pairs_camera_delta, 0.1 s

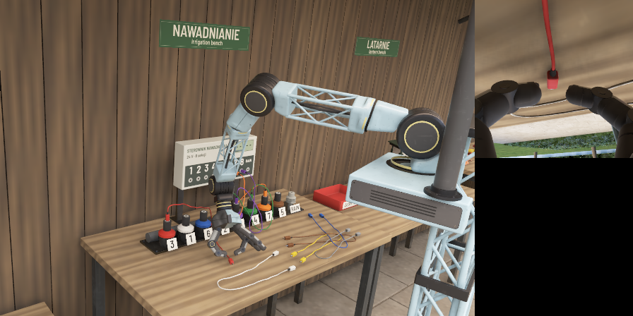R -25 375 1727, 14 97 -19, 96 -8 28, 26, tips 0 -26 157, 30 124 157, 0 23 160, -30 124 157. Camera 868, 8 -96 -28

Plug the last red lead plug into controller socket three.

position x=+0 y=+13 z=+4 rotation rx=-0.5 ry=+0.4 rz=-0.1 grip=-1 thumb thumb_x=+0 thumb_y=+0 thumb_z=+0 index index_x=+0 index_y=+0 index_z=+1 middle middle_x=+0 middle_y=+0 middle_z=+0 ring ring_x=+0 ring_y=+0 ring_z=+0
